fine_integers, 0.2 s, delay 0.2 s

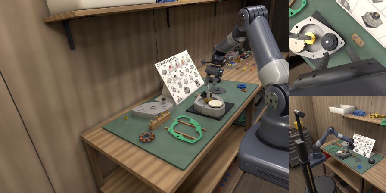R 491 -302 113, 15 29 -94, 88 -47 0, 59. Base. Camera -8 766 581, 66 -64 -40, -73 -67 -13
49124,-30217,11325,-25172,-15113,-4216,5922,0,0,0

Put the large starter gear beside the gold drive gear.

49937,-41713,8936,-26858,-15228,-1243,5922,4,3,1
